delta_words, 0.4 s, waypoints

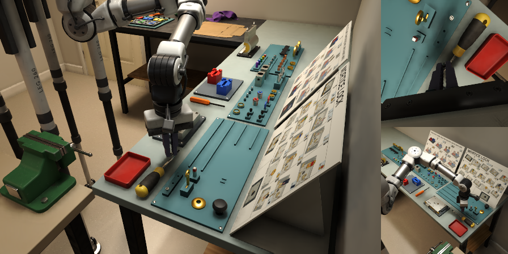R -59 468 584, 0 100 0, -95 0 -31, 7. Camera 529, -1 56 83, 100 2 0

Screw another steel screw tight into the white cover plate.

R left 6 up 3 away 56 tipaway 1 ccw 42 close 7
